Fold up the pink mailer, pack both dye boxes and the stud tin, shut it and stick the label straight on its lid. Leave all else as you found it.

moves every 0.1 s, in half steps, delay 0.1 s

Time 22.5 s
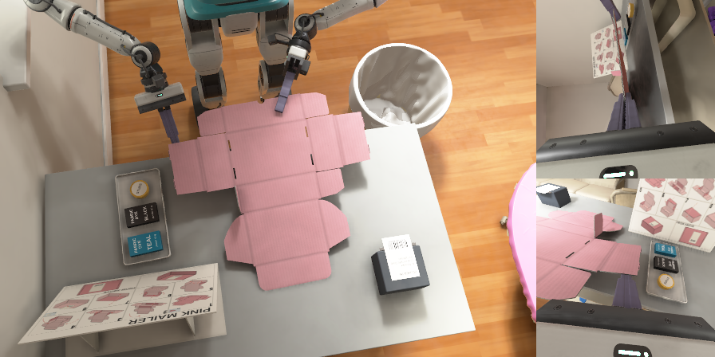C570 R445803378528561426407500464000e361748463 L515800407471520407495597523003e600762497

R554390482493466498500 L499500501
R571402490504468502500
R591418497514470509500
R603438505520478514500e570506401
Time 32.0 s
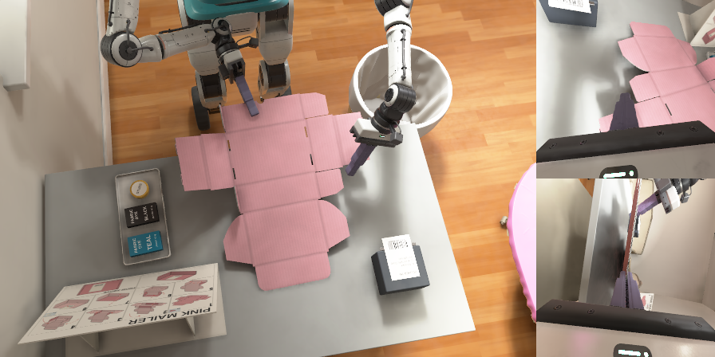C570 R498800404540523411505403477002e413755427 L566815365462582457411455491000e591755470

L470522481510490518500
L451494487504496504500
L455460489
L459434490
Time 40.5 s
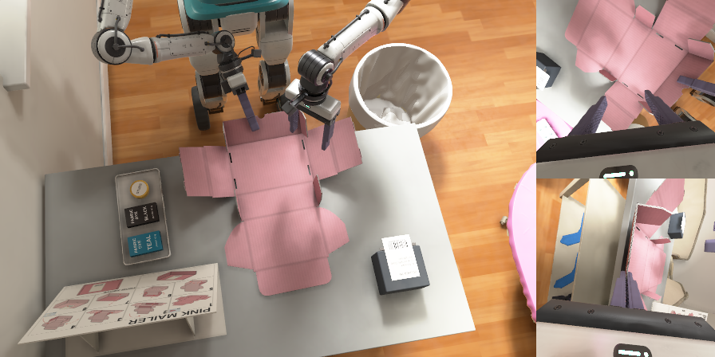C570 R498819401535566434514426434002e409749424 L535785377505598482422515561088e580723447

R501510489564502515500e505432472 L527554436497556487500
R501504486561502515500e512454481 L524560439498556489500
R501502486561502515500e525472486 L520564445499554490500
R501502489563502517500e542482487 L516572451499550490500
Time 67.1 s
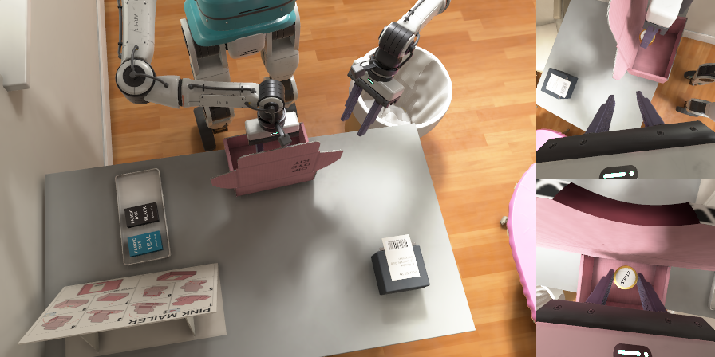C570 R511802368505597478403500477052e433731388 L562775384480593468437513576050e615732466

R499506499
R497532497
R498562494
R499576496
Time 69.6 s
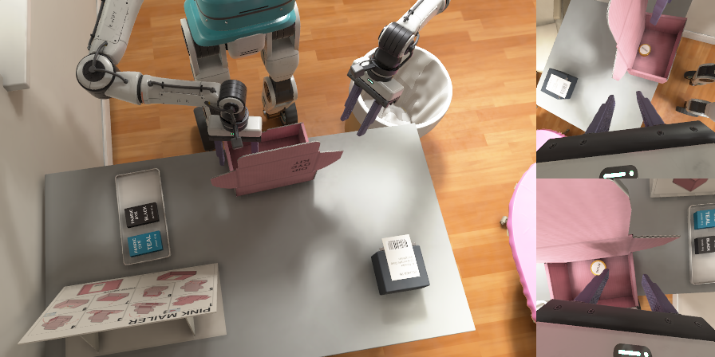C570 R484800367501598480400502507076e412731391 L562775384480593468437513576050e615732466

R387508466506554498500
R391510452506558498500
R394512447507560499500
R396512443506562498500
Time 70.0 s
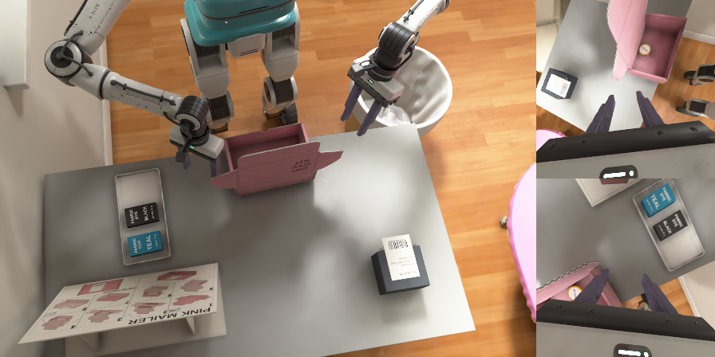C570 R459802359496599485412504548076e394729398 L562775384480593468437513576050e615732466

R396512443506562498500e469492519
R396512443506562498500e478492514
R397512441506562498500e485496510
R401516446504558496500e494500502
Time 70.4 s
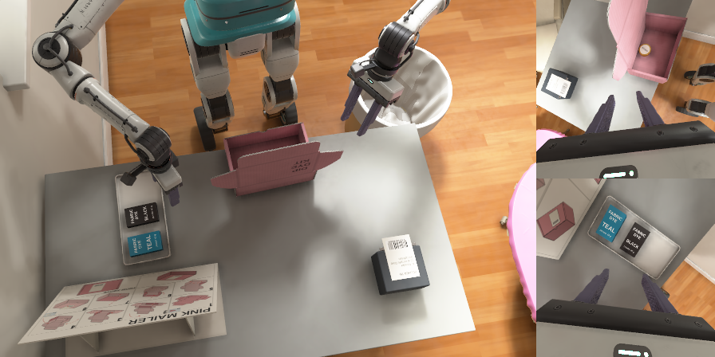C570 R436804346493599493445502584076e387728403 L562775384480593468437513576050e615732466

R418530455503548497500
R441546467501536499500
R470558481500518500500
R492558494499506501500
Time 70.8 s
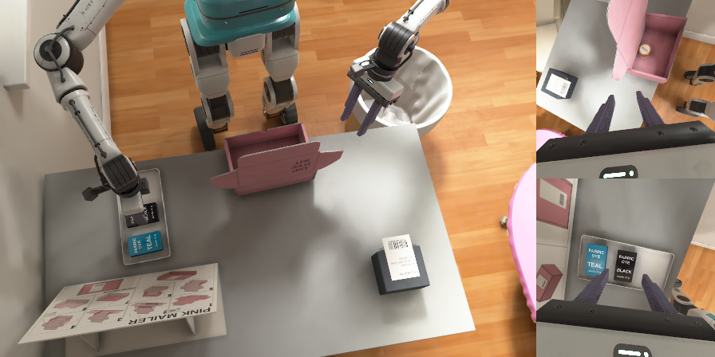C570 R419812337494600499476500597076e387729403 L562775384480593468437513576050e615732466

R500538500
hold
R500500500500498500500
hold
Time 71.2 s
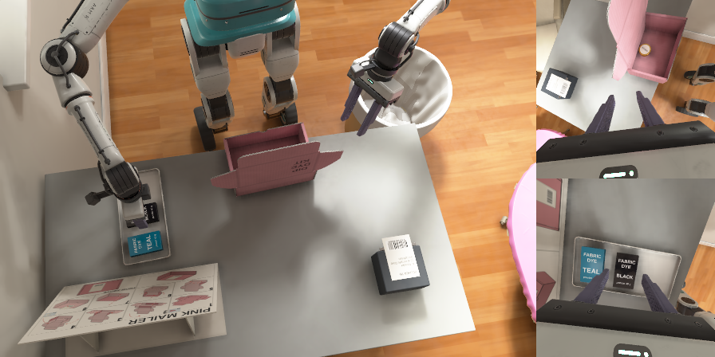C570 R419819337493600498477500597076e389733403 L562775384480593468437513576050e615732466

hold
R501514499
R500530500
R499538501
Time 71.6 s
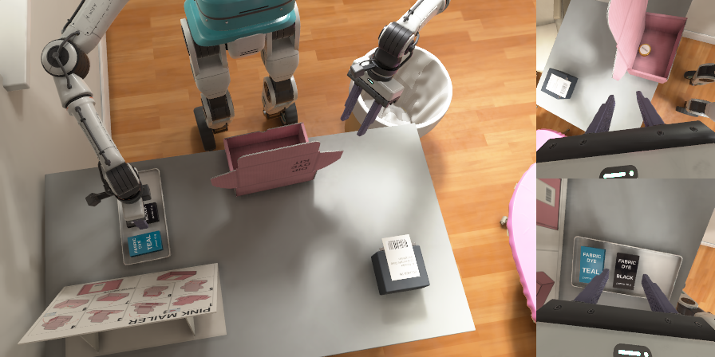C570 R419821337493600498476500597076e390733402 L562775384480593468437513576050e615732466

R499534501
R499520501
hold
hold
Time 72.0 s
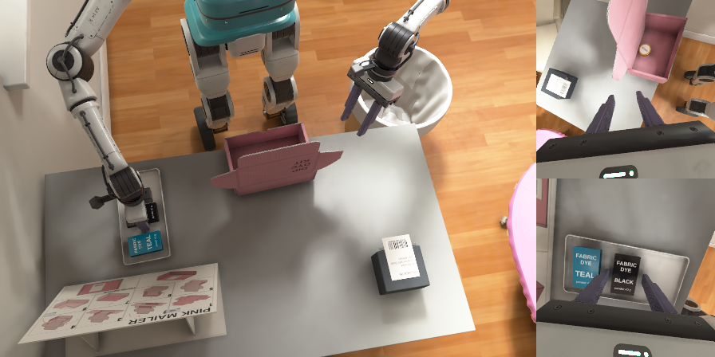C570 R419827337493600499476500597076e391736402 L562775384480593468437513576050e615732466

R500500500500500500476
hold
hold
hold
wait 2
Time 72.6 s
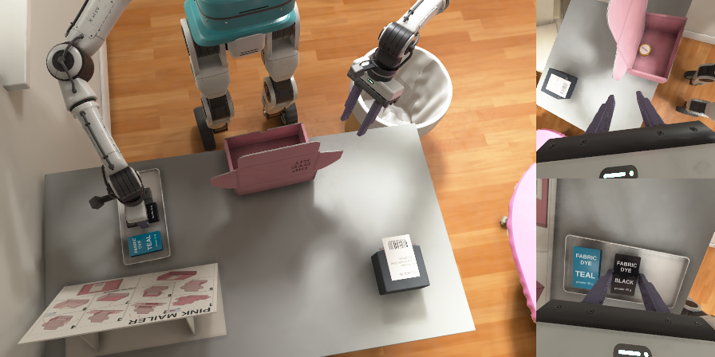C570 R419827337493600499476500597054e391736402 L562775384480593468437513576050e615732466

hold
hold
R504462502500498500500
R512426508500492500500
R539426526500474500500e477464504
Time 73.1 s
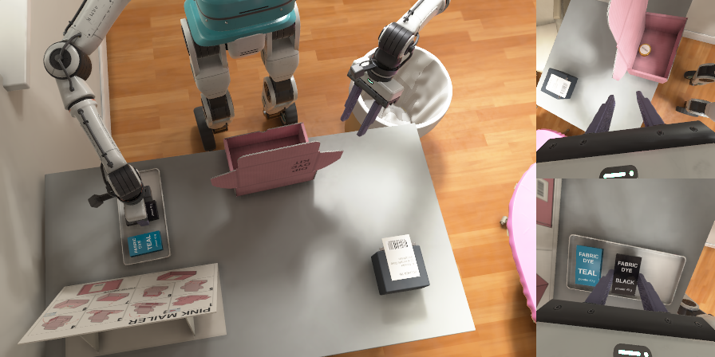C570 R419821338493600498475500597054e390735403 L562775384480593468437513576050e615732466

R568446547500454500500
R584462556500442500500
R591468561500438500500
R594472564503436500500
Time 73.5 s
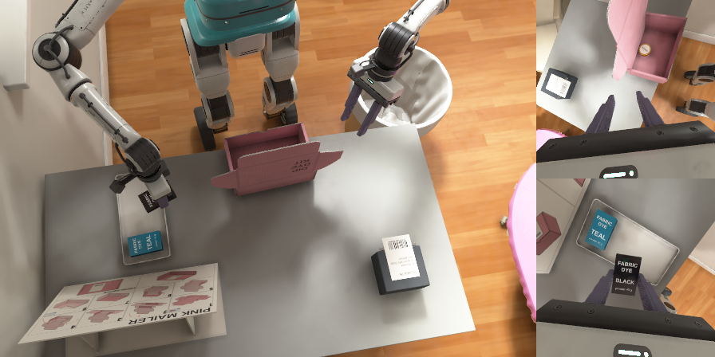C570 R435810348494600495442501581054e386729404 L562775384480593468437513576050e615732466

R594472564503436500500
R594472561501438499500
R596474560501438499500e533492476
R602480554500444500500
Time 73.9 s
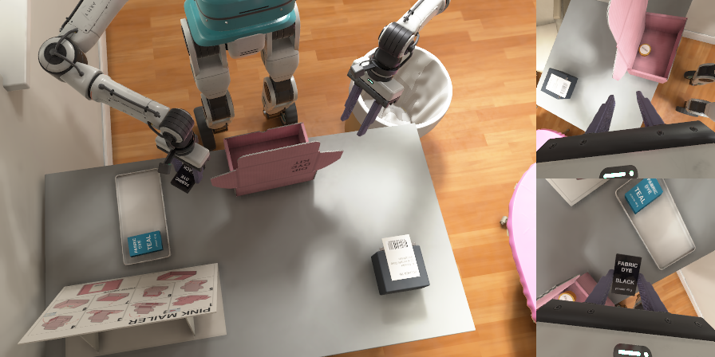C570 R456804362497600493410500544054e390729401 L562775384480593468437513576050e615732466

R605486546500454500500
R608494538503464500500
R610498528501470499500
R613502525501472499500
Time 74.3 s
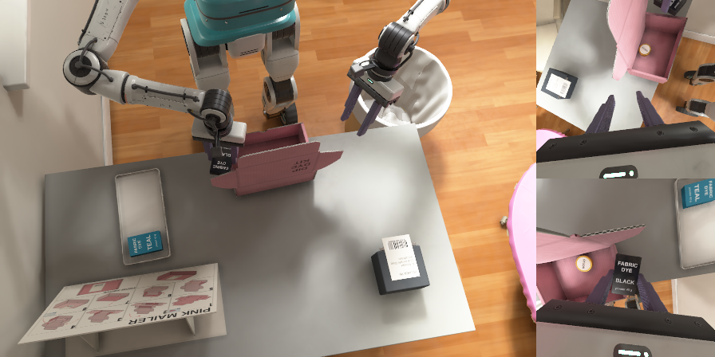C570 R479801371499600493401500512054e404730394 L562775384480593468437513576050e615732466

R613502525500474500500e601504478
R613502525499474499500e602500485
R613504525499474499500e601502493
R613504525500474497500e605502501
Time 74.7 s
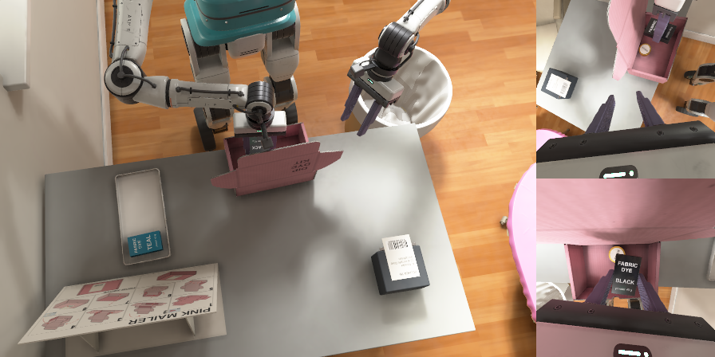C570 R505802377500600493400500491054e427732389 L562775384480593468437513576050e615732466

R606502523501476499500
R564500515499486499500
R520500504499496499500
hold
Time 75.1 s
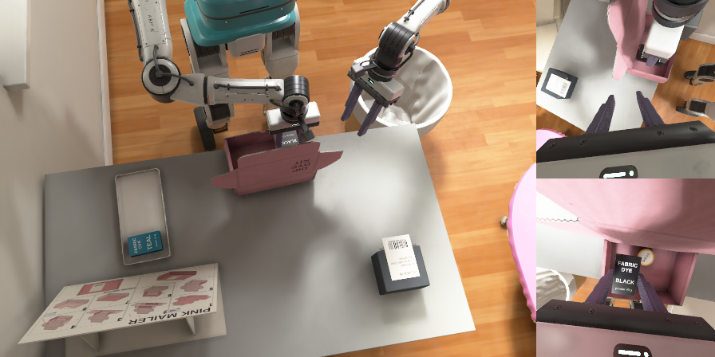C570 R523802381501600493403500477054e447732390 L562775384480593468437513576050e615732466

hold
hold
hold
R499532499
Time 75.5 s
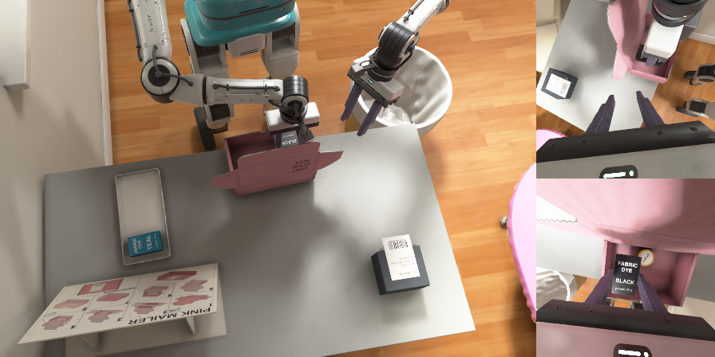C570 R522802381502600493403500477054e446732390 L562775384480593468437513576050e615732466

R500566497
R503576497
R502572496
R500562497
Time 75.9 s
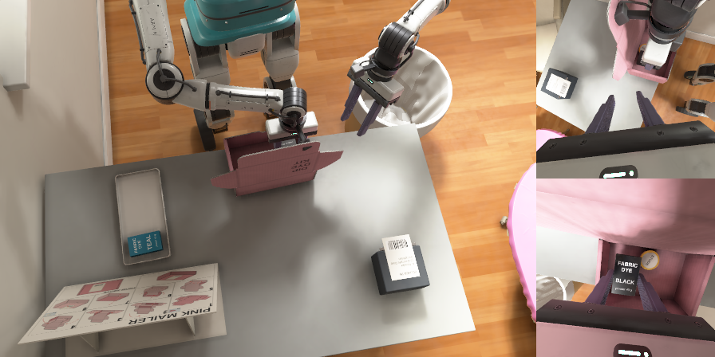C570 R523816380501600494403500477054e447738392 L562775384480593468437513576050e615732466

R501548499
R500536500
R500528500500500500507
R500516500
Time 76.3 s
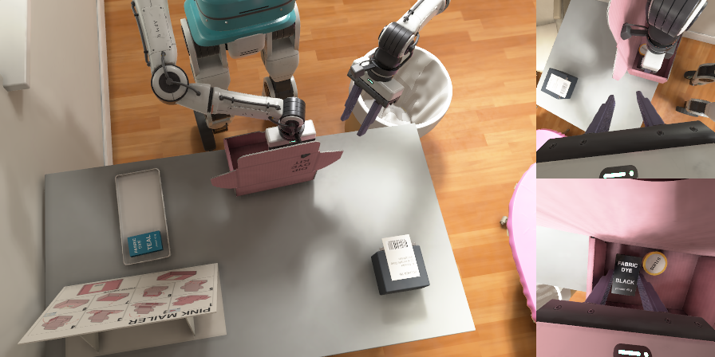C570 R523826380501600494403500477054e449743394 L562775384480593468437513576050e615732466

Re501494499
hold
hold
hold
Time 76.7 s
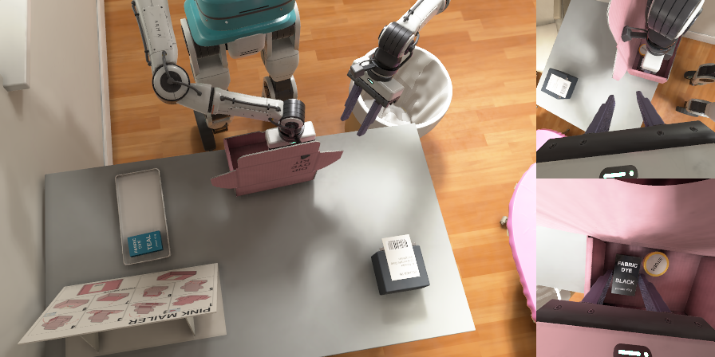C570 R523827380501600494403500477061e449743394 L562775384480593468437513576050e615732466

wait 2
R500464500
R500428500
R499402499
R493396498500502500515
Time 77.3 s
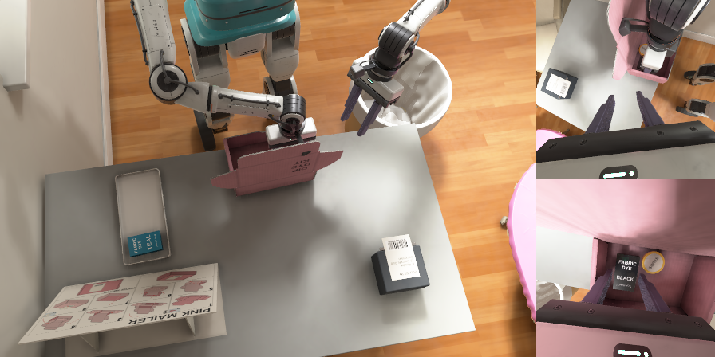C570 R523819380502600493403500477061e448740393 L562775384480593468437513576050e615732466

R459416490499510501500e459458481
R420448482499520501500e426472483
R397476477501524501500e406486490
R388492473501526501500e401494500
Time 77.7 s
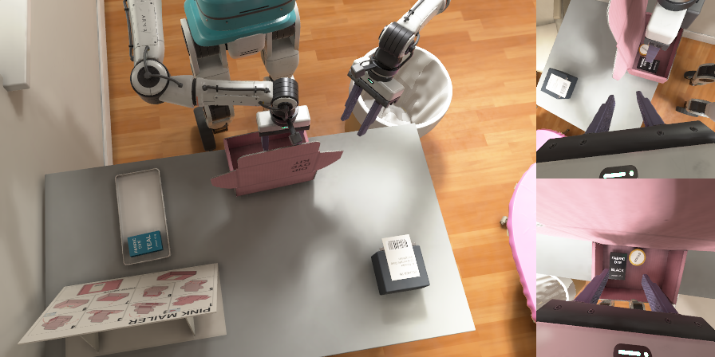C570 R514801378501600492401500485076e438732389 L562775384480593468437513576050e615732466

R387498472500526503500e400496508
R386500470499528501500e403492514
R387500466499530501500
R392500457500534503500
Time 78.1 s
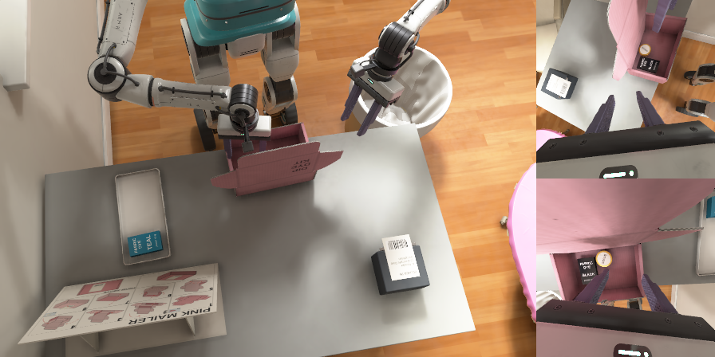C570 R489800372499600491400500506076e415730390 L562775384480593468437513576050e615732466

R401502443500542503500
R409506431497548503500
R414508421497550503500
R416506417497552503500e484490506
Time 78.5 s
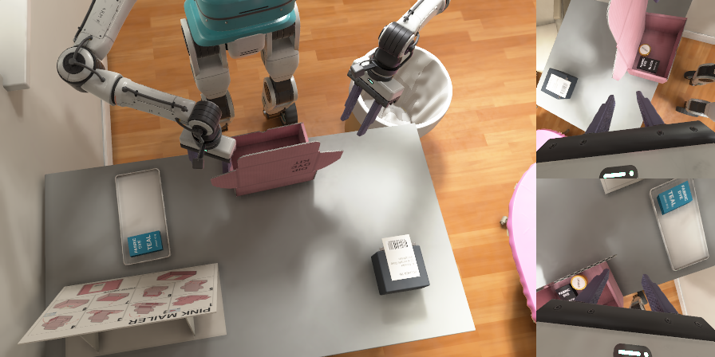C570 R466801360495599491407499536076e400729395 L562775384480593468437513576050e615732466

R417506416497554503500
R419506417496552504500
R419506417496552504500
R419506417497552503500
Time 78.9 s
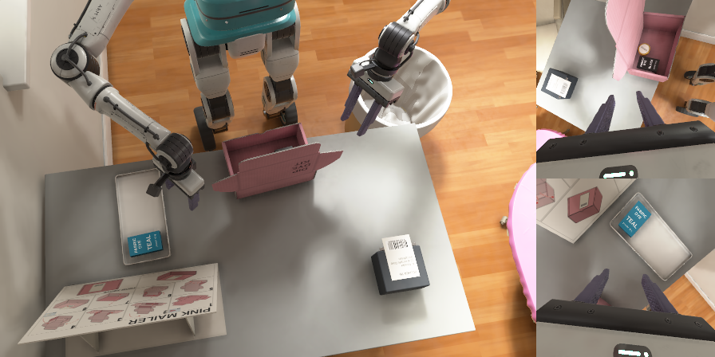C570 R447802341490599493429498570076e398728396 L562775384480593468437513576050e615732466

R419506417496552501500
R420510419494550502500
R436526431496542504500
R456542451497530503500
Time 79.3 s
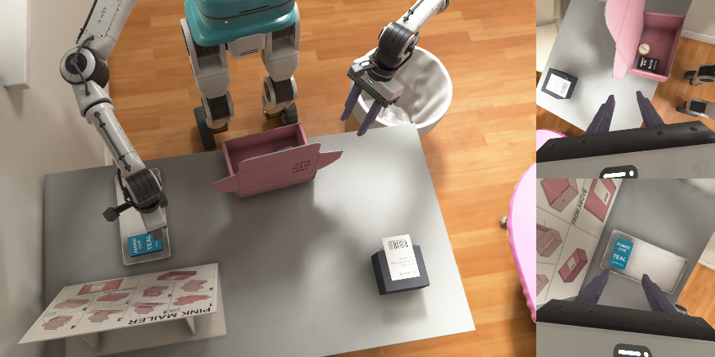C570 R429804323487599496463499593076e405729393 L562775384480593468437513576050e615732466

R476556473497514503500
R492560491497504503500
R501538499
R504512499
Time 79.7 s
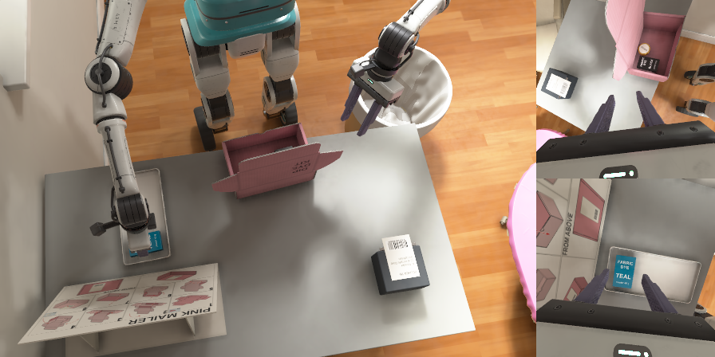C570 R422815317485599497477499597076e417733390 L562775384480593468437513576050e615732466

hold
hold
R501516499
R500532497
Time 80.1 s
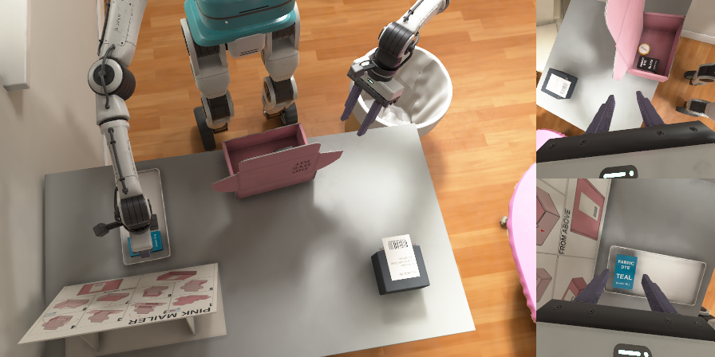C570 R423816316484599496476500597076e417734391 L562775384480593468437513576050e615732466

R501536499
R501532499
R501520499
hold
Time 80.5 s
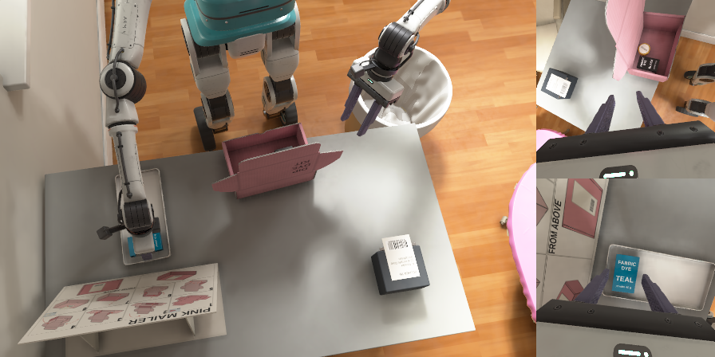C570 R423823316485599496477500597076e424736390 L562775384480593468437513576050e615732466

hold
R500500500500500500477
hold
R500500500
hold
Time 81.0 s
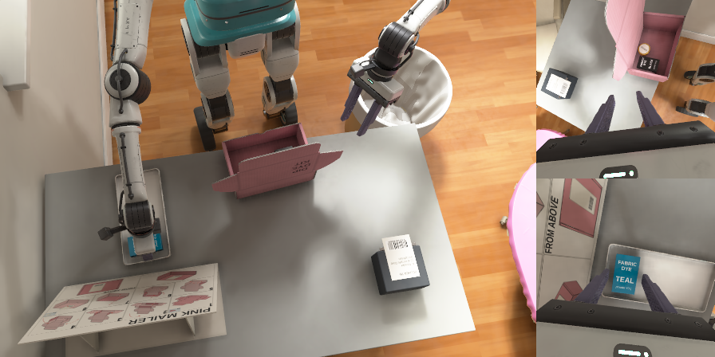C570 R423824316484599496476500597076e426737390 L562775384480593468437513576050e615732466

hold
hold
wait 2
R503464500500498500497
R505432506500496500500e423470504
